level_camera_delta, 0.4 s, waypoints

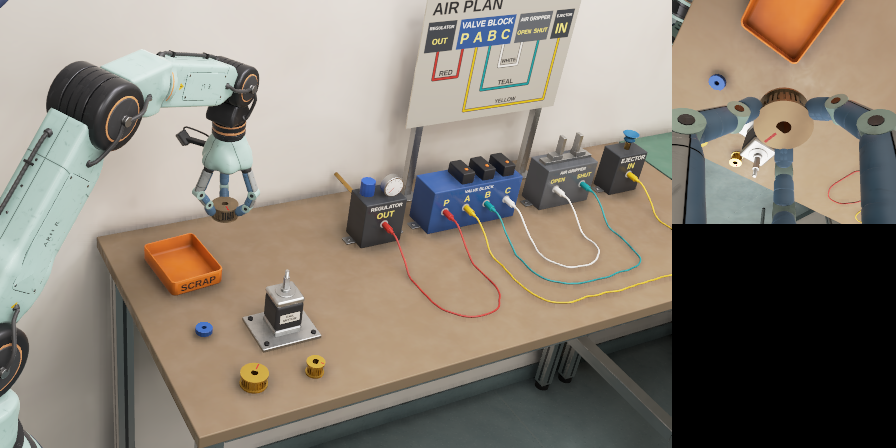R -100 960 1470, 0 100 1, 78 -1 62, 41, tips 0 -29 145, 25 15 145, -25 14 145. Base. Camera 2031, 6 55 83, 99 -11 0

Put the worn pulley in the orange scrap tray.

R440537549500500500485t500526488i468482481m532482481 B500500500
